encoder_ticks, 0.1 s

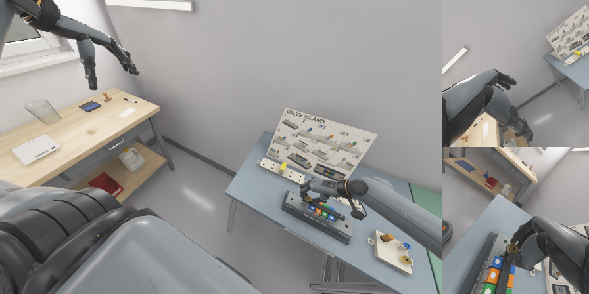R joints 48 61 -66 99 97 -44 -45, 542 -149 109, 1 0 -100, 19 98 0, 20, tips 15 29 123, 25 67 125, 6 64 124, -13 40 60. L joints -40 76 85 120 101 -98 11, 329 509 553, 0 0 -100, -100 0 0, 96, tips 17 13 122, 29 -106 123, 6 -107 125, -18 -107 121. Torso joints 815. Base. Camera 118 40 720, 58 35 -73, 51 -86 0
2594,2740,1293,3177,3153,1543,1540,20,15,29,123,25,67,125,6,64,124,-13,40,60,1597,2908,3014,3414,3197,935,2174,96,17,13,122,29,-106,123,6,-107,125,-18,-107,121,815,0,0,2048

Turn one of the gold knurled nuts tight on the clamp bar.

2605,2699,1319,3109,3236,1440,1349,24,16,27,123,25,69,125,6,66,124,-13,40,61,1596,2910,3012,3413,3196,937,2173,96,17,13,122,29,-106,123,6,-107,125,-18,-107,121,815,0,0,2048
